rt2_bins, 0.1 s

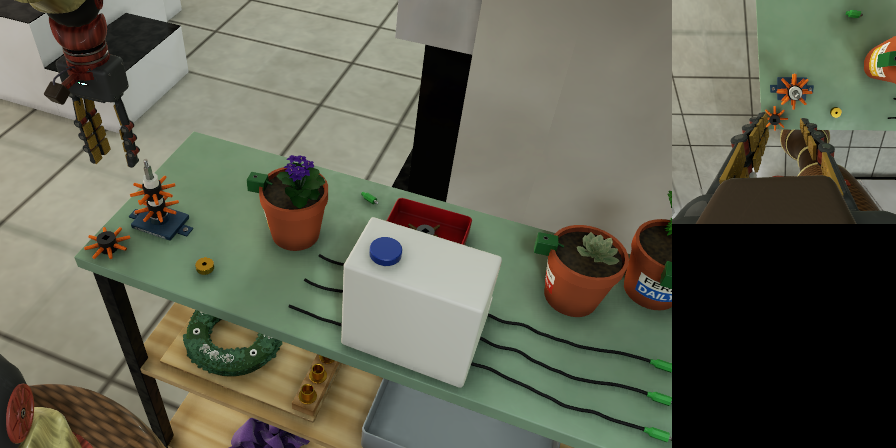R 528 305 203, 0 0 -100, 17 -99 0, 52. Base. Camera -65 -453 914, 62 34 -70, 49 -87 1

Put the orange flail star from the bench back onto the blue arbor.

0 116 133 118 128 128 128 154 128 128 128
